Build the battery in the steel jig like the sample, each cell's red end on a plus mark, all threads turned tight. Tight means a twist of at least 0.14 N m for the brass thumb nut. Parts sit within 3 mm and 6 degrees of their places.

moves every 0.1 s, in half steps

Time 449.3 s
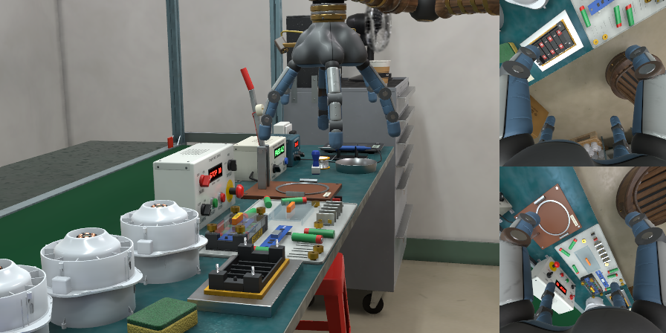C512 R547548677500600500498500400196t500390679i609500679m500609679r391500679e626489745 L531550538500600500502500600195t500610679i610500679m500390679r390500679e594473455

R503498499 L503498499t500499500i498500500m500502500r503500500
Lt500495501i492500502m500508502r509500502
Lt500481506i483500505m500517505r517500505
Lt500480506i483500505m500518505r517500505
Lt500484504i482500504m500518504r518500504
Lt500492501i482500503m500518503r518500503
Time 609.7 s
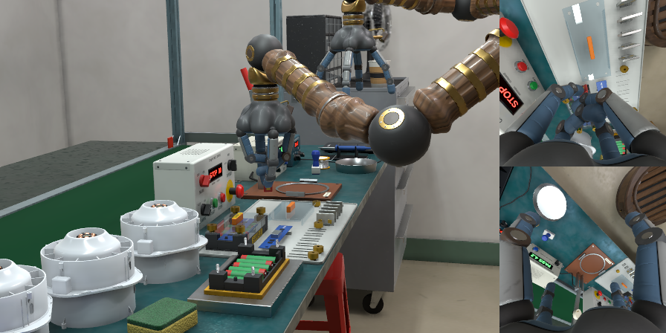C512 R573548744500600500468500405196t500390679i609500679m500609679r391500679e668489785 L506589627500600500597500524000t500485653i510500678m500525612r490499679e564553544

L494498390499554497500e487430374
L494498390501556498500e493418377
L494500390502556497500e498410383
L494500390500554496500e509420397
L494498390499554497500e520448416
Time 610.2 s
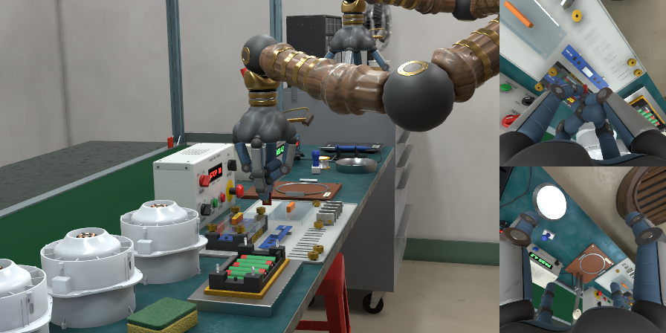C512 R573548744500600500468500405196t500390679i609500679m500609679r391500679e668489785 L504589597500600500596500471000t500484653i510500678m500525612r490499679e564532510

L496498391501554498500e531470428
L495498392501554498500e533476436
L495498392501554498500e533474440
L495498395501554498500
L495498395501554498500
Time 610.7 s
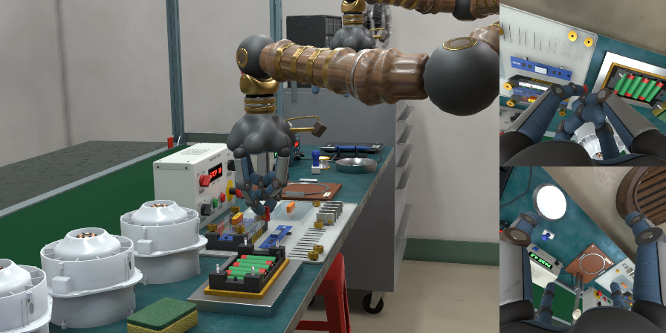C512 R573548744500600500468500405196t500390679i609500679m500609679r391500679e668489785 L503589567501600500568499427000t500485653i510500678m500525612r490499679e575525490

L496498394500554500500
L496500394500554500500e533472455
L495498395498554499500
L495498395500556500500
L497500396500556500500
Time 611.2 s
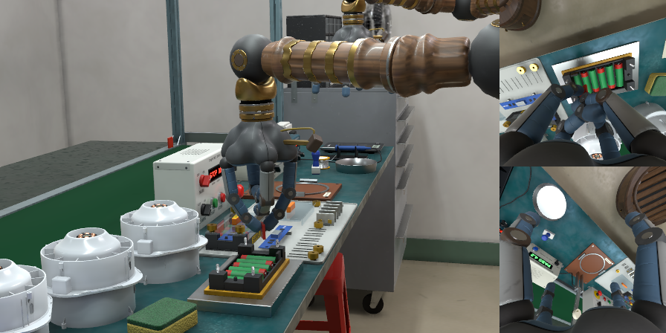C512 R573548744500600500468500405196t500390679i609500679m500609679r391500679e668489785 L501590538502600500522499402000t500485653i510500678m500525612r490499679e587519476

L496504398500554500500e528476470
L497510408500550500500
L499526433500542500500e518508490
L501540465500532500500e510528504
L501532487500516500500e500522507
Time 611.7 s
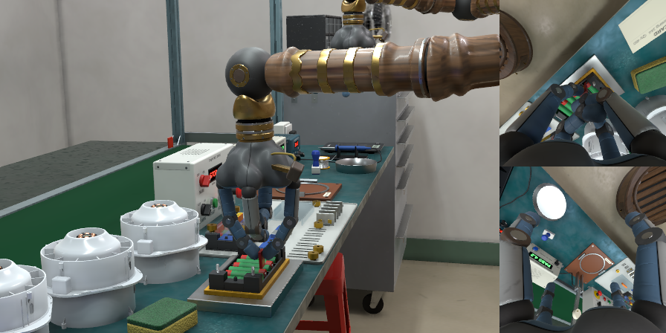C512 R573548744500600500468500405196t500390679i609500679m500609679r391500679e668489785 L500596514503600500473501404000t500485653i510500678m500525612r490499679e594519471

L502516497497504501500e496512507
L503506502e497506505
hold
hold
hold
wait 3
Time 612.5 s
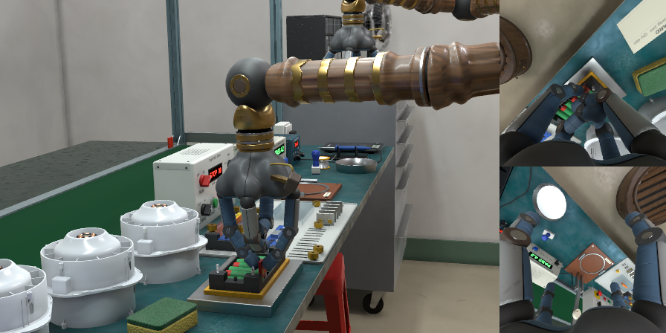C512 R572548744500600500468500405196t500390679i609500679m500609679r391500679e668489785 L500598513503600499471500404000t500485653i510500678m500525612r490499679e594520472

L502496504
hold
hold
hold
L500500500501500503500
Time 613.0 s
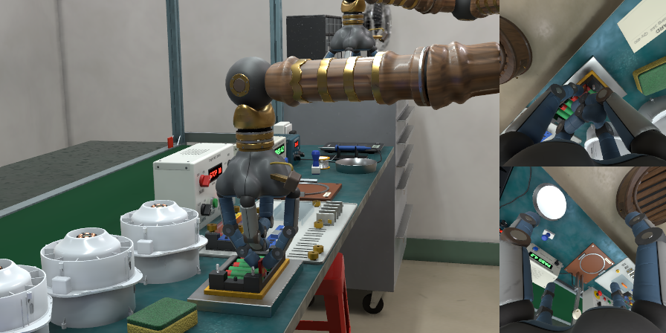C512 R573548744500600500468500405196t500390679i609500679m500609679r391500679e668489785 L500598514503600499471500404000t500484653i510500678m500525612r490499679e594520472

L498502499502498504500
L499508497502498504500
L501512498
L503512502
L503508502
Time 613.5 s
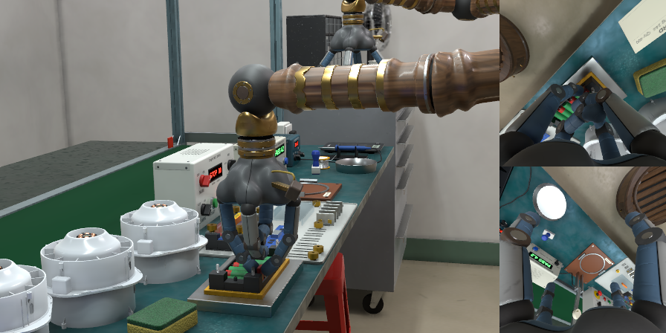C512 R573548744500600500468500405196t500390679i609500679m500609679r391500679e668489785 L500601513501600500472501404000t500485653i510500678m500525612r490499679e595522472

L503506502
L502504501
hold
hold
Li507500501r493500501
hold
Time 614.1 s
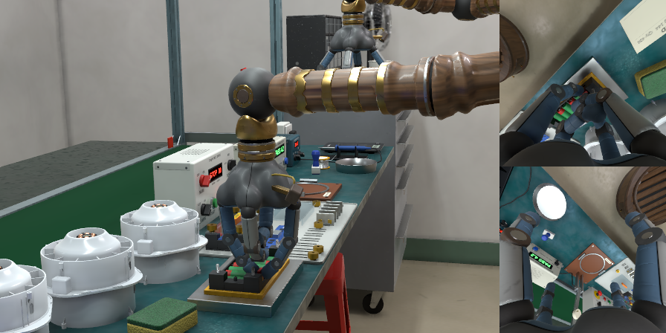C512 R573548744500600500468500405196t500390679i609500679m500609679r391500679e668489785 L500602513501600500472501404000t500484652i511500678m500525612r490499679e595523472

Li507500501r493500501
Li504500500r493500501
Li500500499r493500500
Li498500499r495500500
Lr500501500
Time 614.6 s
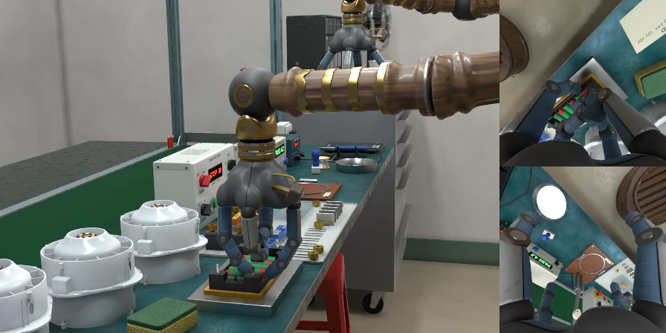C512 R573548744500600500468500405196t500390679i609500679m500609679r391500679e668489785 L500602513501600500472501404000t500485653i517500678m500525612r480499679e595523472

Lr504500500
Lr507500499
Lr507500499
hold
Li499500501r501500501
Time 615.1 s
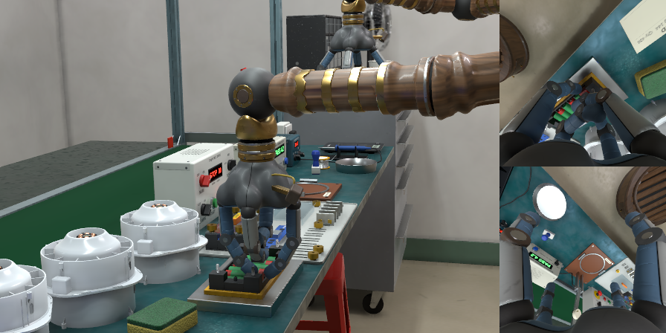C512 R573548744500600500468500405196t500390679i609500679m500609679r391500679e668489785 L500602513501600500472501404000t500485653i515500678m500525612r486499678e595523472

L502496501r499500501
L502484501
L504466505r498501500
L511450524500492500500
L520444551497482501500e487482501
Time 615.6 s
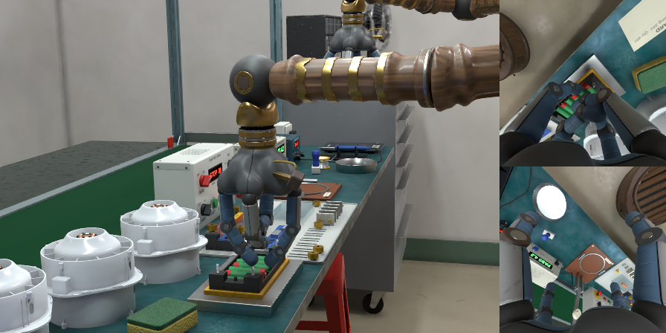C512 R572548744500600500468500405196t500390679i609500679m500609679r391500679e668489785 L500596516500600501475501403000t500484652i515500679m500525612r485500679e595521471

L527460576497474501500e479492511
L533484594497470501500e476510520
L537498602497470501500e474522526
L537500602497470501500e471524531
L537498602499468502500e468526536
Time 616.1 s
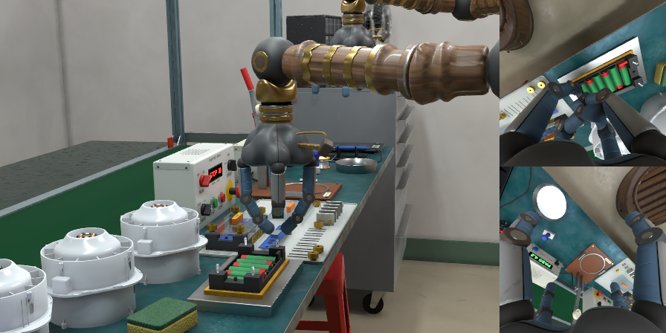C512 R572548744500600500468500405196t500390679i609500679m500609679r391500679e668489785 L509591541499600497502497400000t500485653i515500679m500525612r485500679e590523476

L537498602499468502500e463524540
L536498601497470501500e460524545
L537500602499470502500e458526552
L537500602499470502500e457520553
L539498600499470502500e446492551
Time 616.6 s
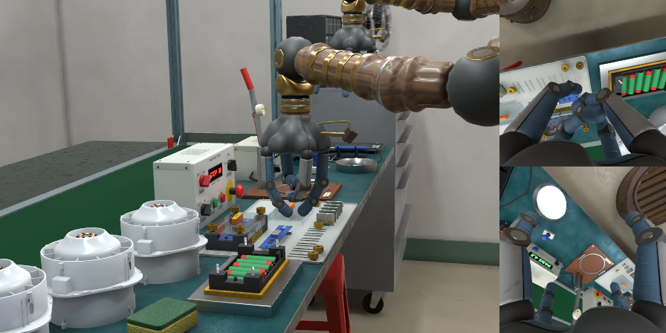C512 R573548744500600500468500405196t500390679i609500679m500609679r391500679e668489785 L519591569498600494532495405000t500485653i515500679m500525612r485500679e580529488

L537498602499470502500e443488556
L536498601499470502500e442486562
L536498601499470502500e441482567
L537498599500468504500e449496574
L539500600500468504500e450496579
